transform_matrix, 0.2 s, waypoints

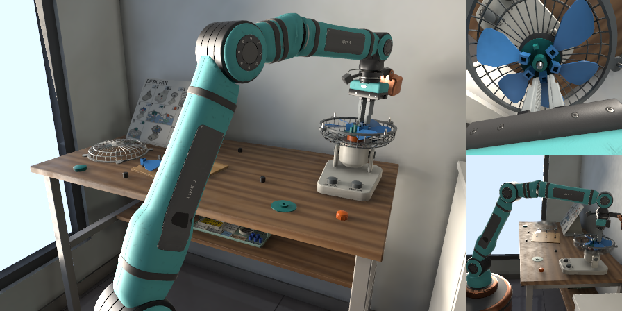R 658 -550 194, 1 1 -100, 76 65 2, 13. Base. Camera -497 -293 441, 94 14 -32, 14 -99 0
matrix: -0.646 0.764 0.015 0.658 0.764 0.645 0.014 -0.550 0.001 0.020 -1.000 0.194; gripper: 0.013
base: 0.000 0.000 0.000

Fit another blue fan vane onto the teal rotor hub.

matrix: -0.646 0.764 0.015 0.658 0.764 0.645 0.013 -0.550 0.000 0.020 -1.000 0.189; gripper: 0.000
